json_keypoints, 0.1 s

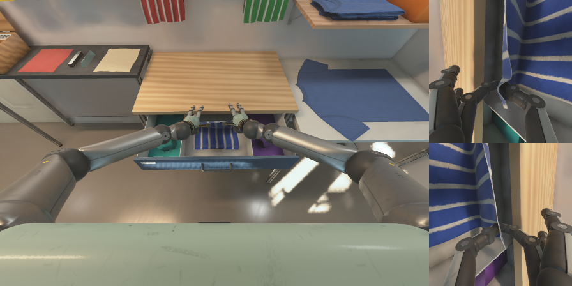R 690 -102 787, 75 21 -63, 65 1 76, 0, tips 0 -8 143, 23 78 145, 0 4 143, -23 78 145. L 687 88 775, 74 -20 -64, -66 0 -75, 0, tips 0 7 142, 23 -78 145, 0 -6 144, -23 -78 145. Base. Head 0 57. Camera 125 0 1451, 54 0 -84, 0 -100 0
{"right": {"points": [600.1, -127.0, 863.3, 683.2, -101.9, 779.8, 696.1, -101.7, 795.1], "thumb": [0.0, -7.8, 142.6], "index": [23.0, 77.6, 144.9], "middle": [0.0, 4.4, 143.4], "ring": [-23.0, 78.0, 145.2]}, "left": {"points": [598.4, 112.2, 852.3, 680.6, 88.2, 767.7, 693.7, 88.2, 782.8], "thumb": [0.0, 6.7, 141.7], "index": [23.0, -77.7, 145.2], "middle": [0.0, -5.6, 144.3], "ring": [-23.0, -77.7, 145.2]}, "base": [0.0, 0.0, 0.000], "head": [0.001, 1.002]}

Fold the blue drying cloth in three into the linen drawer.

{"right": {"points": [588.0, -127.0, 850.6, 668.7, -101.9, 764.8, 682.0, -101.8, 779.7], "thumb": [0.0, 15.6, 128.3], "index": [23.0, 77.9, 145.0], "middle": [0.0, -29.4, 118.6]}, "left": {"points": [587.6, 112.2, 840.8, 668.2, 88.1, 754.7, 681.6, 88.2, 769.5], "thumb": [0.0, -14.9, 128.4], "index": [23.0, -78.3, 145.0], "middle": [0.0, 30.4, 117.3], "ring": [-23.0, -78.3, 145.0]}, "base": [0.1, 0.0, 0.000], "head": [0.001, 1.000]}
